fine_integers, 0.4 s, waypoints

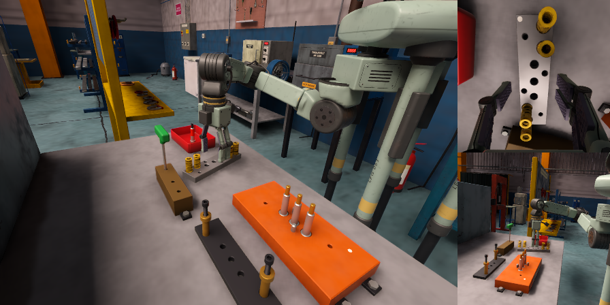R 598 124 54, 0 1 -100, -82 57 0, 72. Base. Camera 497 738 364, 8 -89 -45, -99 -10 3
59763,12363,5393,-14605,27747,46,7150,0,0,0

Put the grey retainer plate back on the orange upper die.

59780,12481,1633,-14484,27810,45,7151,2,-7,-2
